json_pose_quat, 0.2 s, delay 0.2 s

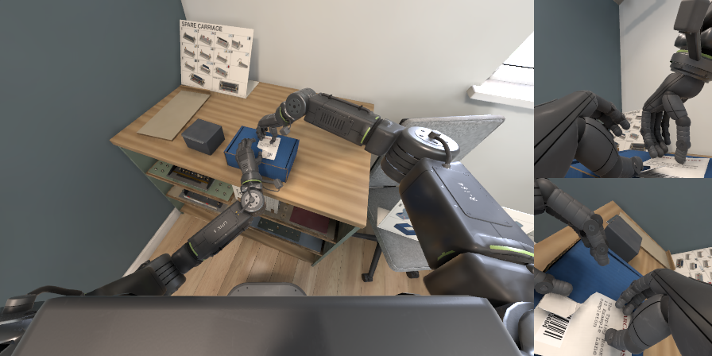R 620 1 890, 4 4 -100, 50 87 5, 27, tips 13 20 104, 18 59 105, 3 59 106, -11 59 102, -23 61 92. L 560 37 909, 92 -22 -31, -38 -51 -77, 35, tips 12 -13 104, 18 -60 105, 3 -61 105, -11 -60 102, -23 -62 92. Base. Head 0 54. Camera 124 0 1340, 58 0 -81, 0 -100 0
{"right": {"position": [0.620, 0.001, 0.890], "rotation": [0.012, 0.257, 0.966, 0.023], "gripper": 0.027, "thumb": [0.013, 0.020, 0.104], "index": [0.018, 0.059, 0.105], "middle": [0.003, 0.059, 0.106], "ring": [-0.011, 0.059, 0.102], "little": [-0.023, 0.061, 0.092]}, "left": {"position": [0.560, 0.037, 0.909], "rotation": [0.202, -0.673, 0.451, -0.551], "gripper": 0.035, "thumb": [0.012, -0.013, 0.104], "index": [0.018, -0.060, 0.105], "middle": [0.003, -0.061, 0.105], "ring": [-0.011, -0.060, 0.102], "little": [-0.023, -0.062, 0.092]}, "base": [0.000, 0.000, 0.000], "head": [-0.001, 0.950]}

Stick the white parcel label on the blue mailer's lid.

{"right": {"position": [0.619, 0.000, 0.880], "rotation": [0.013, 0.257, 0.966, 0.026], "gripper": 0.028, "thumb": [0.013, 0.018, 0.105], "little": [-0.023, 0.060, 0.092]}, "left": {"position": [0.540, 0.040, 0.918], "rotation": [0.202, -0.673, 0.450, -0.551], "gripper": 0.034, "thumb": [0.016, -0.013, 0.105], "index": [0.018, -0.061, 0.105]}, "head": [-0.001, 0.949]}
